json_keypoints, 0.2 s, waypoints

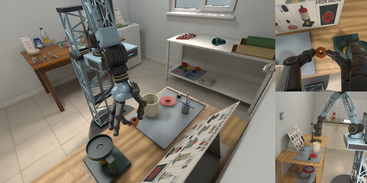R 599 -251 956, 35 -9 -93, -24 -97 0, 32, tips 0 -29 176, 30 100 175, 0 26 178, -30 100 175. Camera 934 -530 1418, -59 55 -59, 72 69 -7
{"arm": {"points": [557.1, -241.1, 1068.4, 605.4, -225.9, 956.5, 592.7, -276.6, 956.3], "thumb": [0.0, -29.3, 175.8], "index": [30.3, 99.7, 174.8], "middle": [0.0, 26.3, 178.0], "ring": [-30.3, 99.7, 174.7]}}

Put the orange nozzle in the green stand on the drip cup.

{"arm": {"points": [544.7, -292.1, 1073.3, 591.5, -286.0, 961.3, 580.8, -322.2, 961.2], "thumb": [0.0, -22.4, 173.9], "index": [30.3, 99.4, 174.9], "middle": [0.0, 14.5, 174.8], "ring": [-30.3, 99.4, 174.9]}}
